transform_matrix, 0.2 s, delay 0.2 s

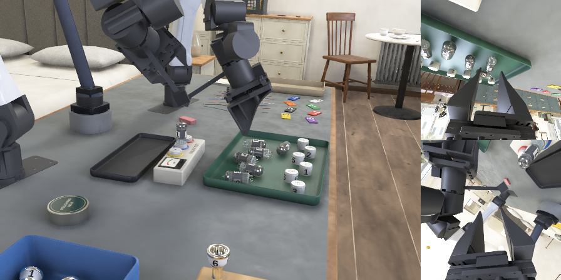R 279 -61 182, -14 90 -42, -54 -43 -73, 38. L 377 63 54, 46 19 -87, -39 92 0, 38. Camera 695 -771 344, -40 85 -34, 90 44 4
right matrix: 0.832 -0.537 -0.140 0.279 -0.124 -0.426 0.896 -0.061 -0.541 -0.728 -0.421 0.182; gripper: 0.038
left matrix: -0.801 -0.385 0.458 0.377 -0.335 0.923 0.190 0.063 -0.496 -0.001 -0.869 0.054; gripper: 0.038

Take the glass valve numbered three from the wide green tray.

right matrix: 0.832 -0.536 -0.139 0.279 -0.125 -0.426 0.896 -0.061 -0.540 -0.728 -0.422 0.182
left matrix: -0.801 -0.379 0.463 0.384 -0.331 0.925 0.185 0.065 -0.499 -0.005 -0.867 0.036
